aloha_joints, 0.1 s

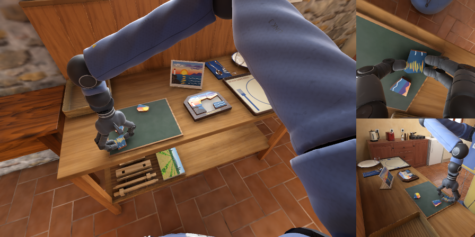R joints 104 -4 -109 108 -67 8 74, 548 230 24, -1 0 -100, -60 80 0, 39, tips 0 -32 159, 15 29 160, -15 30 160. Torso joints 583. Camera 135 -5 626, 66 -4 -75, -5 -100 0
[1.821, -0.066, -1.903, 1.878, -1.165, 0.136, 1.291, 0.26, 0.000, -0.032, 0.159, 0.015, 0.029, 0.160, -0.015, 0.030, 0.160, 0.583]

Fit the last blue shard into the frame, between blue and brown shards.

[1.831, -0.061, -1.892, 1.883, -1.172, 0.147, 1.293, 0.16, 0.000, -0.025, 0.156, 0.015, 0.024, 0.158, -0.015, 0.024, 0.158, 0.583]
